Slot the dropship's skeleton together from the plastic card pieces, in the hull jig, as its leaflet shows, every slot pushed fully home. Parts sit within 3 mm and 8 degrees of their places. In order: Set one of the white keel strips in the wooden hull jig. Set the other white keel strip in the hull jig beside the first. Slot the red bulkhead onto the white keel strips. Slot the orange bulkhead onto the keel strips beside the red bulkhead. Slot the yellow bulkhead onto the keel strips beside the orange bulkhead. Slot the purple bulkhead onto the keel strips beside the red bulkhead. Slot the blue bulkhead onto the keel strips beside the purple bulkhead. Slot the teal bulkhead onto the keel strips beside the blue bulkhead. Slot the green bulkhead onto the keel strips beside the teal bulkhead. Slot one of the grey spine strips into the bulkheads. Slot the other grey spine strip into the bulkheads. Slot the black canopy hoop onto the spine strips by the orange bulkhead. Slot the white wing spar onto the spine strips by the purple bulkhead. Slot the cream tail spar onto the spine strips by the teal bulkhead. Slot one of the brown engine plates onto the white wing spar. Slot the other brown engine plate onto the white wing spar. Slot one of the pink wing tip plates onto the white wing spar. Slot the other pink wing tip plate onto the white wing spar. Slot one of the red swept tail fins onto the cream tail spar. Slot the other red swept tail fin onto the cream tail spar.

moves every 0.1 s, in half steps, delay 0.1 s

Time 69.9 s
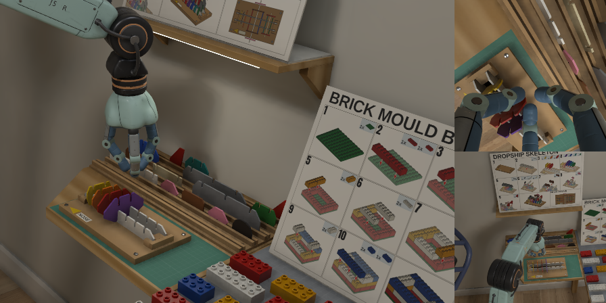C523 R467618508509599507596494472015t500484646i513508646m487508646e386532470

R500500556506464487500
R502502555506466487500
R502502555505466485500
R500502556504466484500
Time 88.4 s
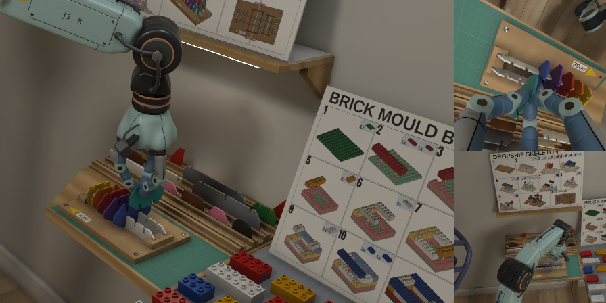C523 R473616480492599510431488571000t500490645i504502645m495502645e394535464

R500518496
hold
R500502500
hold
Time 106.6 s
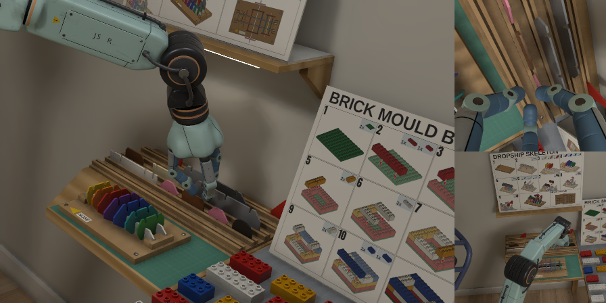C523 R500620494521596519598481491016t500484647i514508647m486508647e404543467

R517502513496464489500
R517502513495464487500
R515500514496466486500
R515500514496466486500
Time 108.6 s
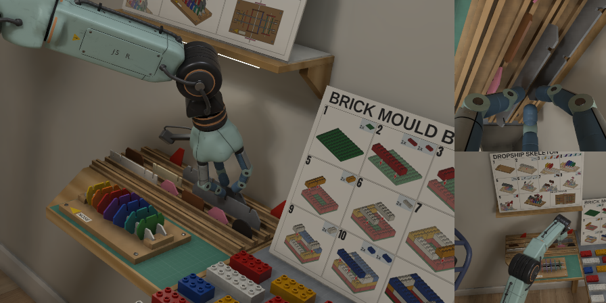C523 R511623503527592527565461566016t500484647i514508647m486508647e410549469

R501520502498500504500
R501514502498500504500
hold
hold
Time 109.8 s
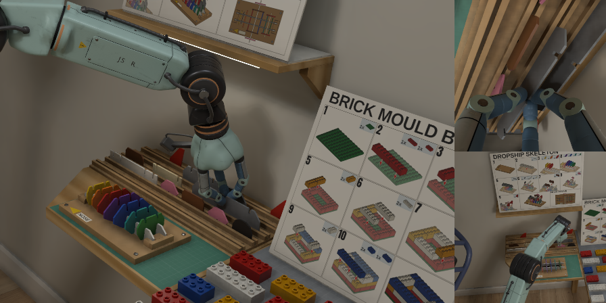C523 R511626503525593526566464566003t500487648i507504648m493504648e412552470

Rt500532477i465480463m534480464
Rt500534475i464479460m536479461
Rt500532476
R502494499503500498500
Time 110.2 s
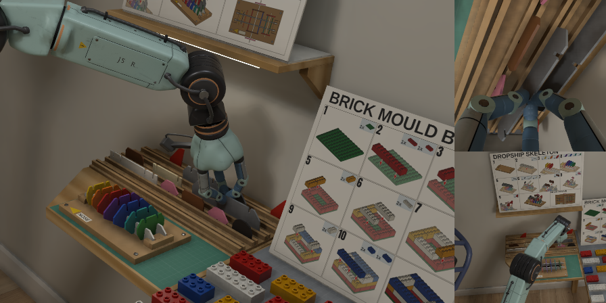C523 R511627503525593526566465566000t500491646i504503646m495504646e412552470

R500486500504500495500m535479463
R492478498
R481472495
R463466489498500504500
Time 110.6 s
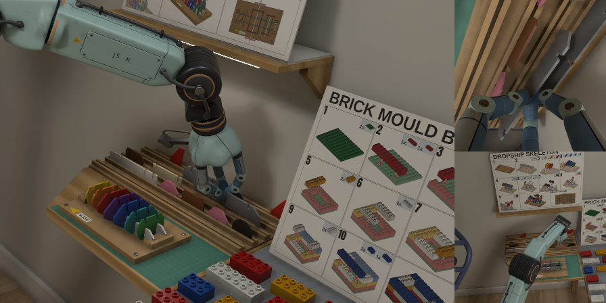C523 R509623503526593527565462566000t500491646i504503646m495503645e411550469

R446464487493500508500
R428466484488500511500
R415474478485500514500
R412480475486500515500
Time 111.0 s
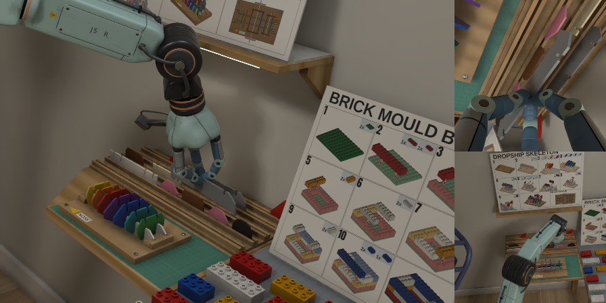C523 R494616498520596520568472568000t500491646i504503646m495503645e399539468

R410484476486498515500
R416486479486498515500i465479462
R429488481487500514500
R443492485491500512500
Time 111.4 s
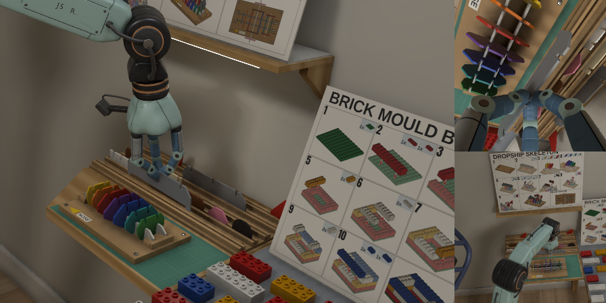C523 R476613493510599511569485570000t500491646i504503646m495503645e388532466

R456498488492500509500
R470502492494500506500
R484502496498500504500
R492502498499500503500
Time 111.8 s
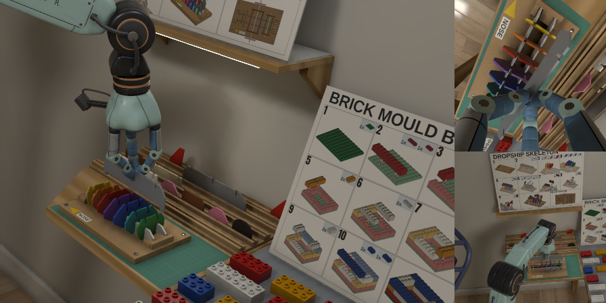C523 R469613491506600507570491571000t500491646i504503646m495503645e385530465

hold
hold
hold
R501502502499498498500
R499504503501496495500
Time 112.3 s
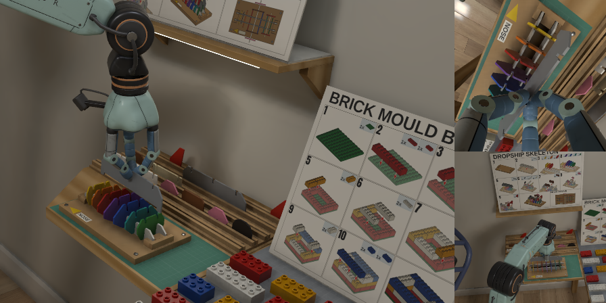C523 R468613491505600507570492571000t500491646i504503646m495503645e384530465

R498508501501496495500
R497510499
R500512500
R500512500
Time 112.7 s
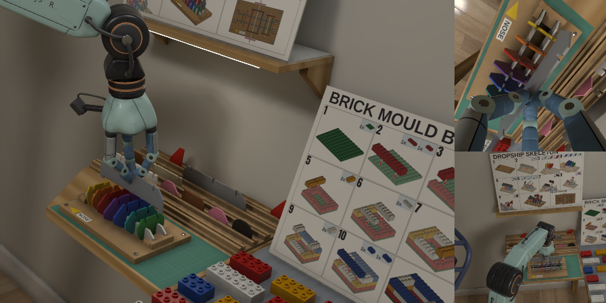C523 R468615491508599507568489573000t500491646i504503646m495503645e383530465

R500512500
R500510500
R500510500
R500512500
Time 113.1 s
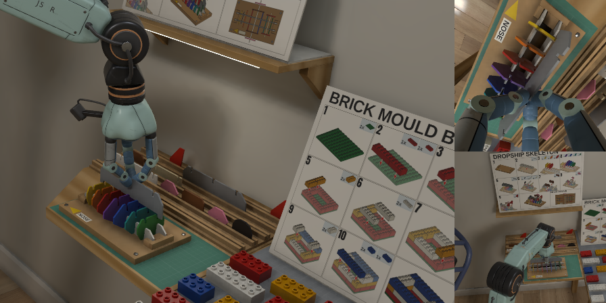C523 R468617491508599507568489573000t500491646i504503646m495503645e384530465

R500512500
R500510500
R500508500
hold
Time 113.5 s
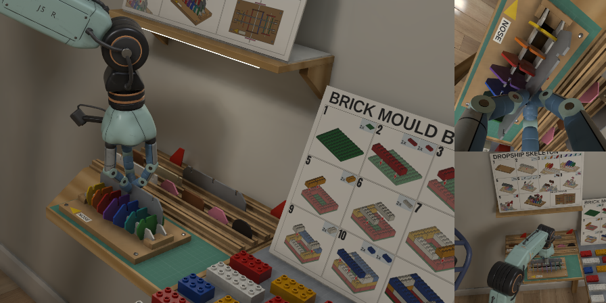C523 R468620491508599507568489573000t500491646i504503646m495503645e384530465

R500504500
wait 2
R500502500t500517490i479488484m520488484
Rt500501500i499500500m501500500
R500500500t500498500i502501500m498501500
R500498500t500496500i503502500m497502500
R500492500t500493499i508504499m493503499
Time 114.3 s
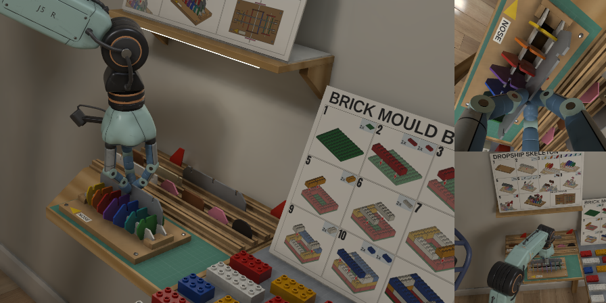C523 R468619491508599507568489573002t500489646i506505647m493505646e384530465

R500482500t500492500i508504500m493503500
R504472502t500496500
R511466507503500498500t500501501i503501501m498501501
R532478523509500492500
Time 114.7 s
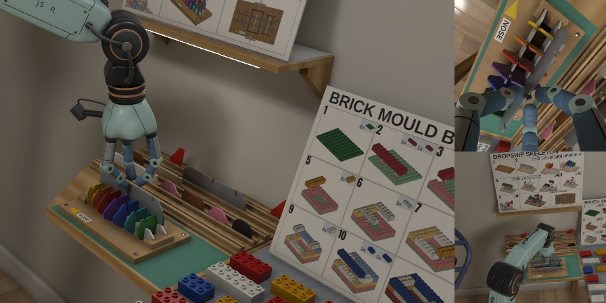C523 R469615492508599507568489573018t500481646i514509646m486508646e384530465

R554494541514502488500i500499500
R570510552518502483500t500501500
R577518557520502479500
R579520560522502478500
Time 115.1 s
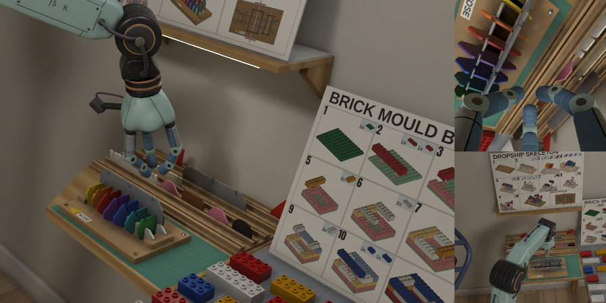C523 R479614500516597516567477570016t500484647i514508647m486508646e388532467

R580520562523502480500
R574518556519500482500
R562516547518500483500
R551514540514502485500
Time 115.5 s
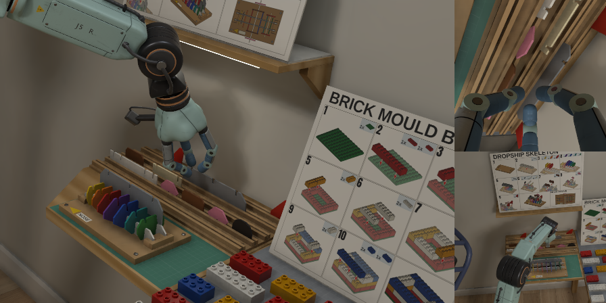C523 R496618513529591530564458565016t500484647i514508647m486508646e398539470

R540510530512502489500
R524508518506500494500
R510508506500500500500
hold
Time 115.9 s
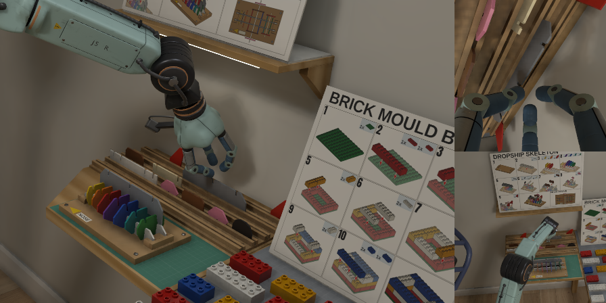C523 R505620520536586537560449561016t500484647i514508647m486508646e403543472

hold
hold
R498506501498500501500
R497514499497500502500
R497522499496500505500
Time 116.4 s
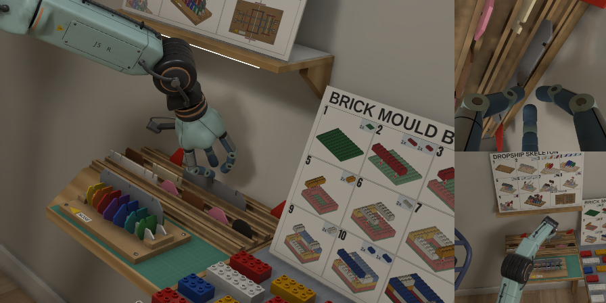C523 R505621520535587536561450561016t500484647i514508647m486508646e404544473

R499526498494500506500
R500522500494500506500
R501516502496500505500
hold
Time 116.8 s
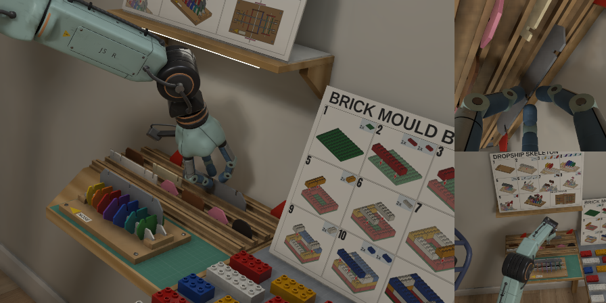C523 R505626519532589532563454563016t500484647i514508647m486508646e406546473

hold
hold
Rt500505500i496498500m504498500
hold
Rt500505500i496498500m504498500
